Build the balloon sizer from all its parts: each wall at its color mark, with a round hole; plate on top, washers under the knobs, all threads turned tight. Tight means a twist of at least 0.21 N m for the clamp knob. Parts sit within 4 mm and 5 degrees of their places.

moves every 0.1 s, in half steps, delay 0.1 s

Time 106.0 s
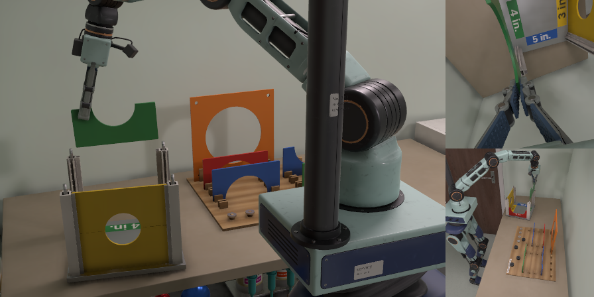C520 R413599588476597495519500402004e499522536

R498526499
R496518500
R496518500
R498518499
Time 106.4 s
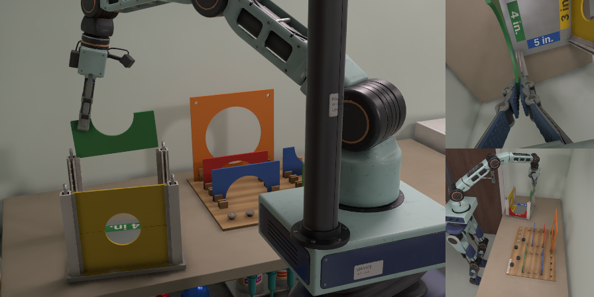C520 R412605588479598496519500402004e496525537

R500522500498500504500
R504528502499500506500
R508542502499500506500
R509556500499500506500
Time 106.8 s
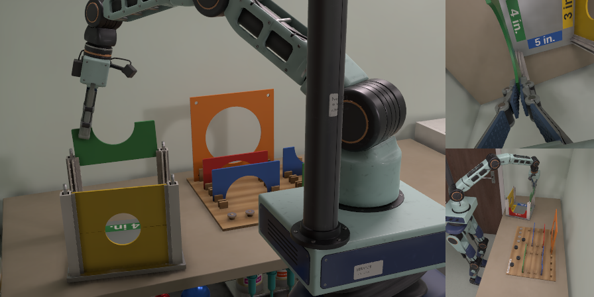C520 R413611588476597495519500402004e497525537

R506574501499500506500
R504586502
R502592501
R502592501
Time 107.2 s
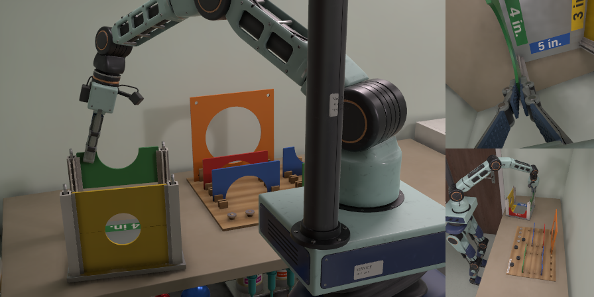C520 R414628588473596494519500402004e498527540

R501586503
R502580501
R502562501
R502542501
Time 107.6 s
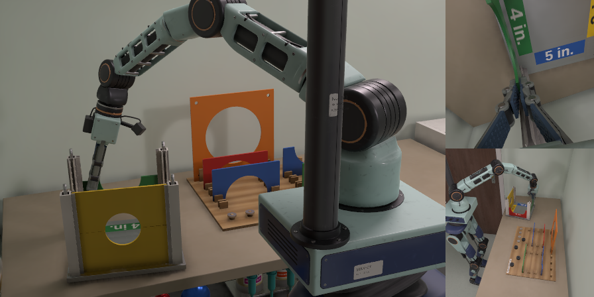C520 R414646588473596494519500402004e495536543

R500526500
R500520500
hold
hold
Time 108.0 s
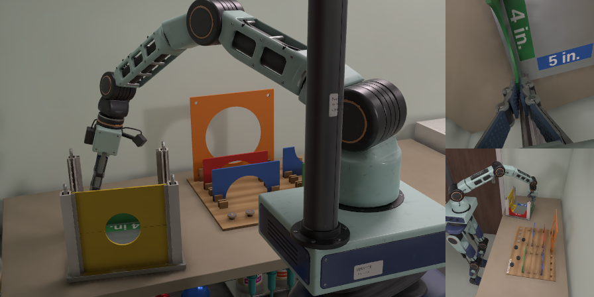C520 R414651588473596495519500402004e493540544

R500504500500500500516
hold
hold
hold
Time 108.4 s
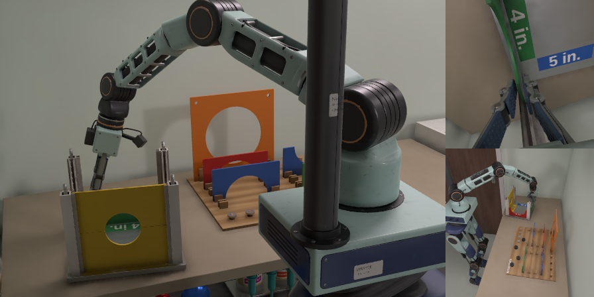C520 R415652589473596495519500402020e493540544

hold
hold
R500478500
R502454501
R509436504
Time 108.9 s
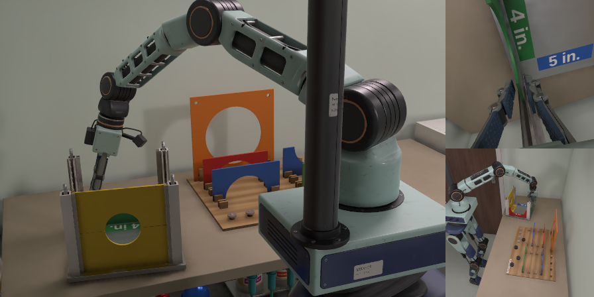C520 R414650588473596495519500402022e494539544

R519434512
R542438532e538462513
R570450548498498499500
R586464561498496499500
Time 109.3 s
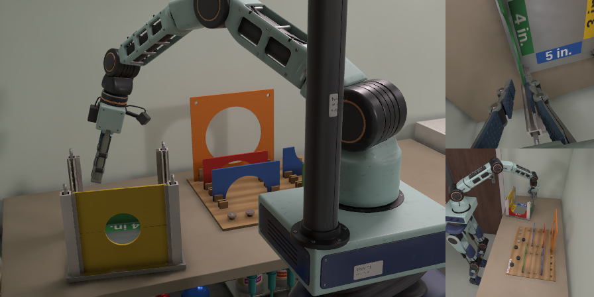C520 R419637592473596495519500402022e499530544

R591476563498496499508
R593486564500496500500
R595490565500496500500
R594494567
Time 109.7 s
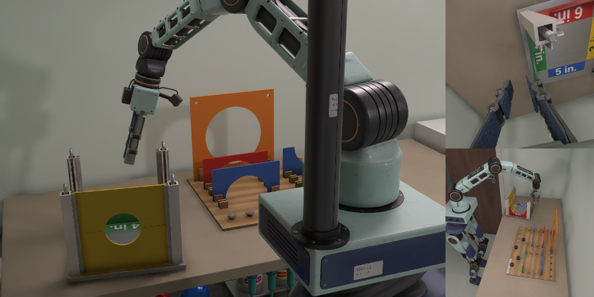C520 R439631605472596494521500402030e511525550

R595498570501496498500
R596502568
R595504565498496499500
R595506565500496500500
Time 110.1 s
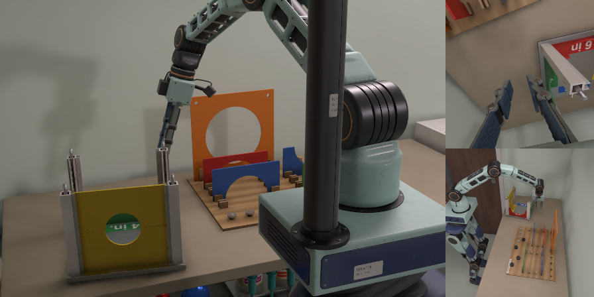C520 R460630620473596493524500403030e521526557

R596508568500496500500
R596510568501496498500
R594514567501496498500
R593516564500496500500
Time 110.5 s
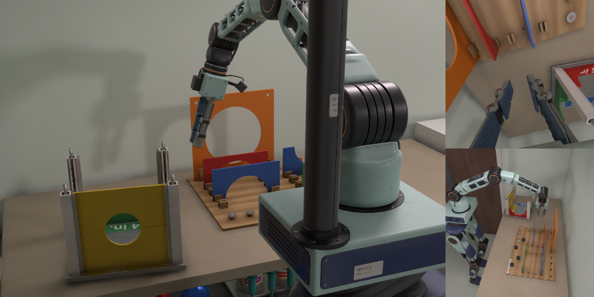C520 R480631634473596492527499404030e531532564

R591518563
R580520555500498500500
R565518544
R547514532501498498500
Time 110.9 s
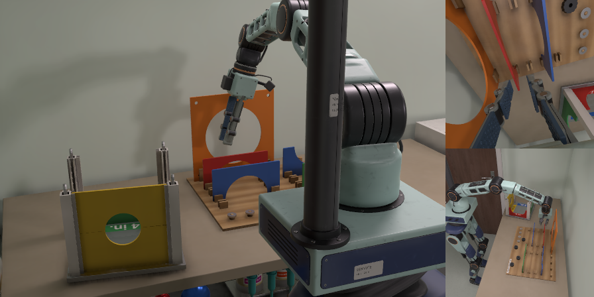C520 R500635647473596490530499404030e539546571

R528510521
R513506511
hold
hold
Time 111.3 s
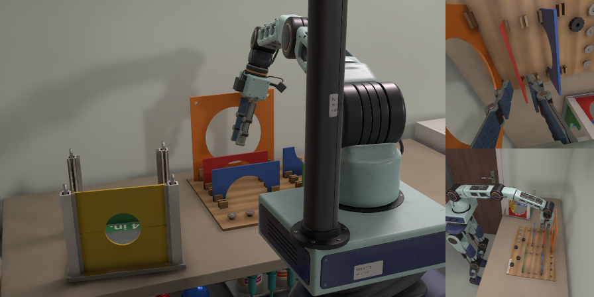C520 R507637652474596490531499405030e542554574

hold
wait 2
B500497500
B500492500
B500486500
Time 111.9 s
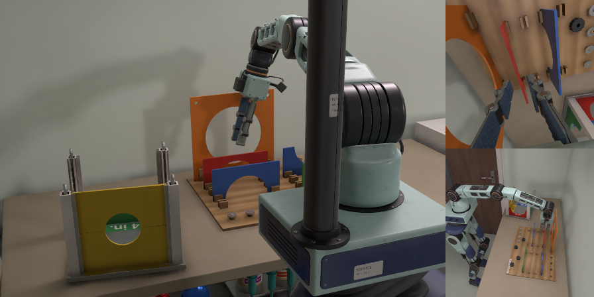C520 R507637652474596490530499405030e542554574

B500480501
B500475501
B500471501
B500468501
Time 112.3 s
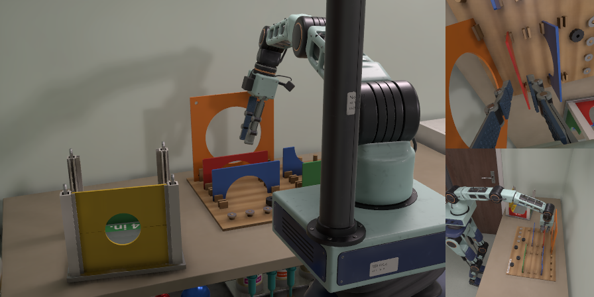C520 R514637655474596490531499405030e549554577

B501466501
B501465501
R500500500 B500464501
B500465501
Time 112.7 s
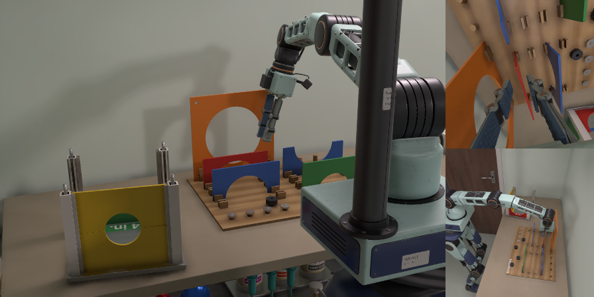C520 R528637660474596490531499405030e563554581

B500468501
B500471501
B500474501
B500478501
